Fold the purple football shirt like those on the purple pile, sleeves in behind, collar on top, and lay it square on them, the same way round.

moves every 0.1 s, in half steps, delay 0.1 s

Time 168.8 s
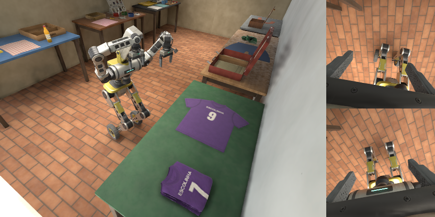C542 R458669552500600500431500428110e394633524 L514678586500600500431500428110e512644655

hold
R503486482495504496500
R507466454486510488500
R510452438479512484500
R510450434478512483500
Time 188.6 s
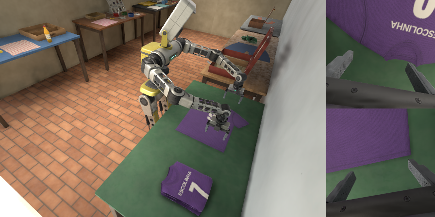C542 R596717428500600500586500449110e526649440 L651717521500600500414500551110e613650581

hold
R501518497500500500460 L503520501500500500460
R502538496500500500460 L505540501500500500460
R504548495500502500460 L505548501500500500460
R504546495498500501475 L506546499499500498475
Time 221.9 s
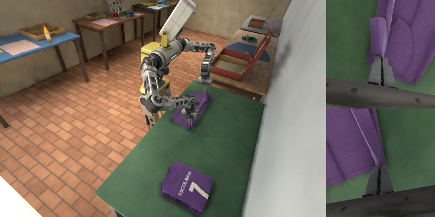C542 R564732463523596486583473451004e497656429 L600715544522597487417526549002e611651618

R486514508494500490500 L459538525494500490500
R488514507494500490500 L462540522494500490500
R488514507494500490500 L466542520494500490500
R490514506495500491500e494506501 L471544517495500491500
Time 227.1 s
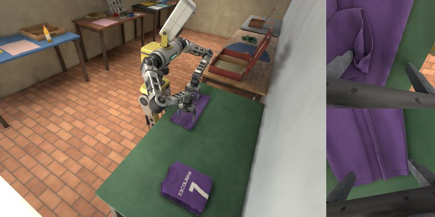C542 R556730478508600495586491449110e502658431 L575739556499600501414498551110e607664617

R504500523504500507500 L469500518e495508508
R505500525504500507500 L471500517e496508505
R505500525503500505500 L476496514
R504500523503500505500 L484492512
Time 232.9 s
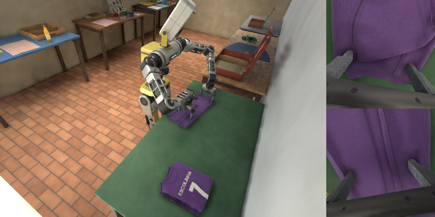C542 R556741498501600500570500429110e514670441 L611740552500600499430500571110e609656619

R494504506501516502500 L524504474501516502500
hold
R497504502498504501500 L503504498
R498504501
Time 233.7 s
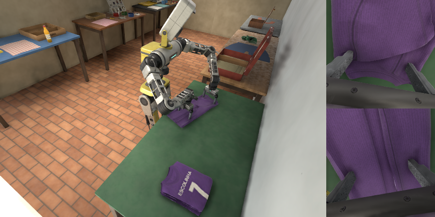C542 R556741499500600500563500423110e514671441 L615740548499600499436500577110e610656614

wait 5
R498504501500504500500 L504506495502504499500
R496504505501512502500 L515506482502512499500
R494504510501518502500 L524504470503520501500
R494504513501522502500 L527504463503522501500
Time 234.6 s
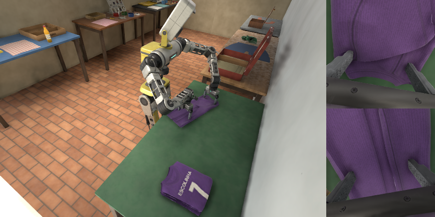C542 R555741500500600500559500419110e514672442 L617740545500600500441500581110e611657612

R492504514500524500500 L527506463503522501500
R492504514500524500500 L526506461501524502500
R495504515501524502500 L525506460501524502500
R496504516501524502500 L521506457500524500500
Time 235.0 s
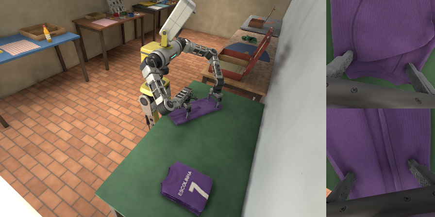C542 R554741503500600500544500410110e514674443 L623740537500600500456500590110e612657604

R496504516501524502500 L518506457502524499500
R495504519500524500500 L517504458503524501500
R495504519500524500500 L514506457501524502500
R498502520501524502500 L514506457501524502500
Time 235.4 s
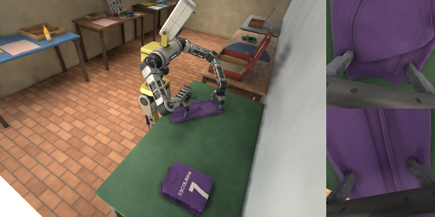C542 R553741506500600500528500404110e514677445 L627740528500600500472500596110e612658594

R498504520501526502500 L509506457503524501500
R498504520500526500500 L507506456502526499500
R499504522500524500500 L505506457500526500500
R500504523500524500500 L503506459501524502500
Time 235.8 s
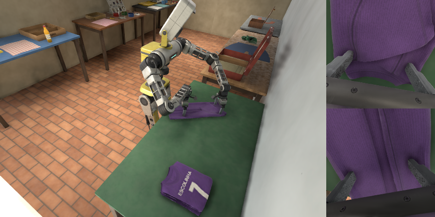C542 R552741511500600500510500400110e515681449 L629740518500600500491500600110e611659585

R499504522501524502500 L501506458503522501500
R501504521503524501500 L498506457502524499500
R501504521500522500500 L495506461502524499500
R502504522500522500500 L494506462503522501500
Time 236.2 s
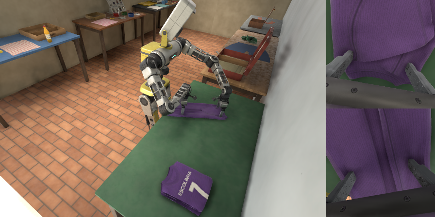C542 R552741515499600500492500400110e516684452 L629740510500600500508500600110e609660575

R503504521500522500500 L492506463501522502500
R502504520500522500500 L488506465501522502500
R502504520500522500500 L488506468502520499500
R502504520501520502500 L488506468502520499500
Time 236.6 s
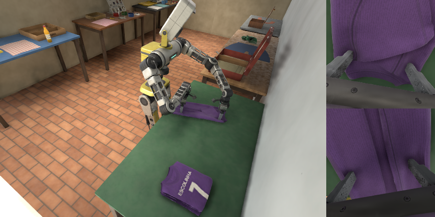C542 R553741520500600500476500403110e517687456 L628740502500600500524500597110e605661567

R503504517501518502500 L486506469503520501500
R505504516500518500500 L485506471503518501500
R503504517500518500500 L485506474500518500500
R503504517500516500500 L484508477500516500500
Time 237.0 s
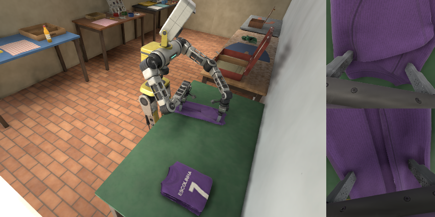C542 R553741523499600500463500407110e518690460 L625740495500600500537500593110e601662560

R505504516500516500500 L485506479503516501500
R504504511500514500500 L486506480503514501500
R504504511500512500500 L484508481502512499500
R504506511500512500500 L485506483502512499500
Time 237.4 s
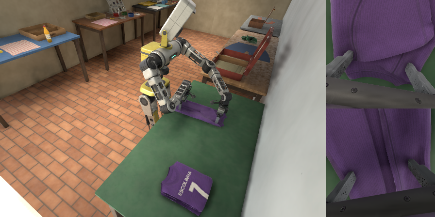C542 R554741526499600500454500411110e519692464 L623740491500600500546500589110e598662555

R502506508500510500500 L488506488502510499500
R502504503500506500500 L491508493
hold
L497508499501502502500
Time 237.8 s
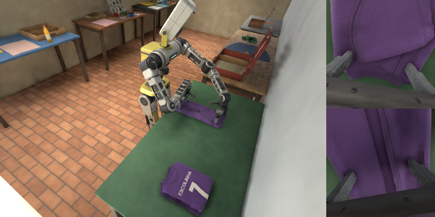C542 R554741528499600500449500414110e519693466 L621740489500600500551500586110e596662552

hold
L497506502
hold
hold
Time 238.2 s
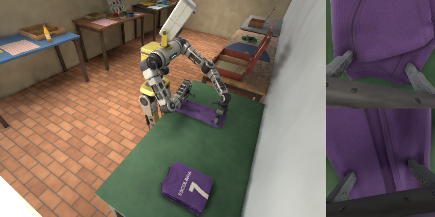C542 R554741528499600500449500414110e519693466 L621740489500600500551500586110e596662552

hold
L498506501
R500494500 L498496501502500499500
R502482499500498500500 L498486501502498499500
R504470495501492497500 L501476502502492499500
R505468492501488497500 L501472502502486499500
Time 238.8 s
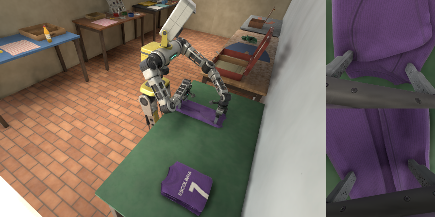C542 R554739528499600500449500414110e519693466 L621739489500600500551500586110e597662553

R502480496500490500500 L501482502
R502494499
L500500500
hold
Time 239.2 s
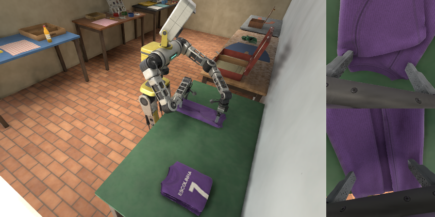C542 R555734527500600500455500411110e521691464 L621735489501600501545499589110e599660554

R502498496500498500460 L500498500500496500460
R517492478498486501460 L506492506498484501460
R532486460498474501460 L510488513498474501460
R539486451500470500462 L511488514498468501471
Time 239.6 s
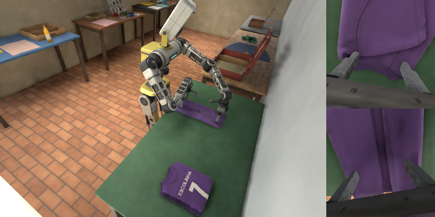C542 R557733525500600500459500409081e522689463 L622734489500600500541499591072e599659555

R540486450500468500500 L510490513500468500500
R539488449500468500500 L510492513500468500500
R540488450500468500500 L511492514500468500500
R540490450500468500500 L510492513500468500500
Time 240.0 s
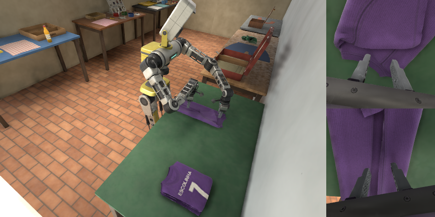C542 R565730514500600500482500402043e523682456 L624732492500600500517500599043e602659559

R539492451500466500500 L510494513500468500500
R538494450500466500500 L510496513500468500500e509492511
R540494450500468500500 L511496514500468500500
R540496450500468500500 L511496514500468500500
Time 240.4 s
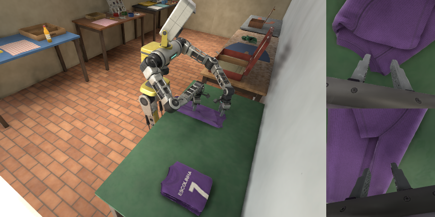C542 R574728503500600500507500400043e524676451 L626730495500600500492500600043e604658562

R539498451500468500500 L508500514501468502500
R539498451500468500500 L508500514501468502500
R541500452500466500500 L509500515500466500500
R543502456499466498500 L509502515500468500500
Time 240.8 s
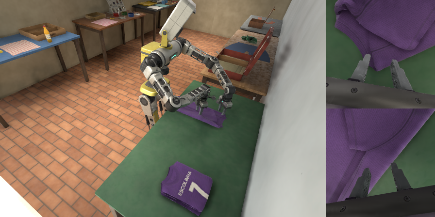C542 R583728492499600500531500405043e525671449 L628730498500600500468500595043e606658565

R544504460499468498500 L510504513500468500500
R546506463500468500500 L510502513500468500500
R549508469500466500500e529482513 L510502513500468500500
R551508472500466500500 L509504511500468500500
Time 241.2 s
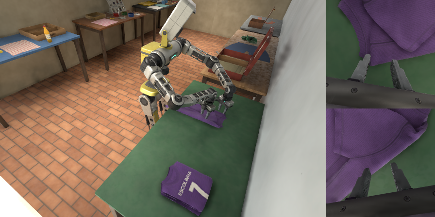C542 R593729483499600500554500416043e529668450 L630730501500600500445500584043e607658568

R552508469500468500500 L507506508500468500500e502498503
R552510469499468498500 L505506504500468500500e501498497
R550512470499468498500 L503506501500468500500
R550512470499466498500 L500508500500468500500
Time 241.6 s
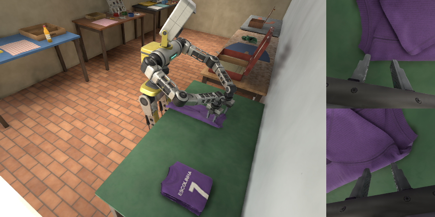C542 R604731476499600500573501432043e536665455 L632731503500600500426500567043e607658569

R548510471500468500500 L500506500500470500500
R529506483500482500500 L499504498500482500500
hold
hold
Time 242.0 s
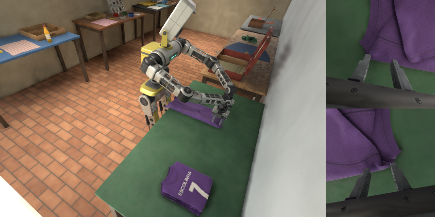C542 R613733471499600500586501448043e543663464 L632733503500600500414500551043e607659569

hold
R500514500 L501512502
R500526500499498498500 L500524500
R501530502 L500530500
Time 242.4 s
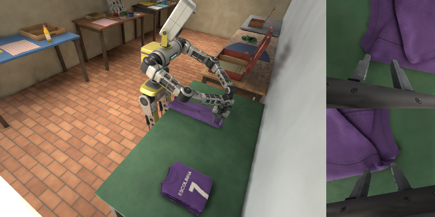C542 R613734471499600500586500448043e543663464 L632734503500600500414500551043e607660568

R499526503 L500526500502500499500
R499516503 L500516500
L500506500
hold
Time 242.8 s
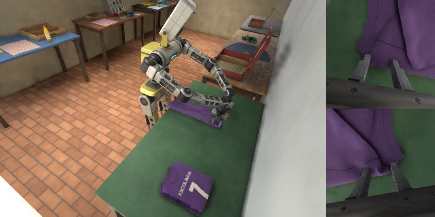C542 R613739471500600499586500449043e543666466 L632739503500600500414500551043e605663566

hold
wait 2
R500504500 L500502500
L500504500
R500504500 L500506500
